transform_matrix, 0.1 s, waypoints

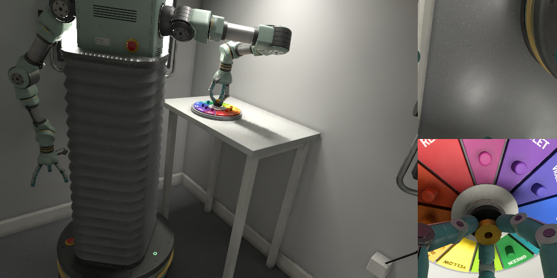R 287 -391 926, 6 6 -100, 75 66 9, 24, tips 0 -20 146, 17 9 147, -18 10 147. L 106 388 456, 0 0 -100, 0 -100 0, 142, tips 0 82 147, 71 -41 147, -71 -41 147. Base. Camera -1107 -372 1288, 92 0 -38, 5 -99 13
right matrix: -0.663 0.746 0.064 0.287 0.748 0.660 0.062 -0.391 0.004 0.089 -0.996 0.926; gripper: 0.024; thumb: 0.000 -0.020 0.146; index: 0.017 0.009 0.147; middle: -0.018 0.010 0.147
left matrix: 1.000 0.002 0.002 0.106 0.002 -1.000 -0.002 0.388 0.002 0.002 -1.000 0.456; gripper: 0.142; thumb: 0.000 0.082 0.147; index: 0.071 -0.041 0.147; middle: -0.071 -0.041 0.147
base: 0.000 0.000 0.000

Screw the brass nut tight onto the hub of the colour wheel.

right matrix: -0.732 0.679 0.056 0.286 0.681 0.729 0.068 -0.393 0.005 0.088 -0.996 0.924; gripper: 0.026; thumb: 0.000 -0.022 0.145; index: 0.018 0.010 0.146; middle: -0.020 0.010 0.146
left matrix: 1.000 0.001 -0.001 0.107 0.001 -1.000 0.001 0.387 -0.001 -0.001 -1.000 0.456
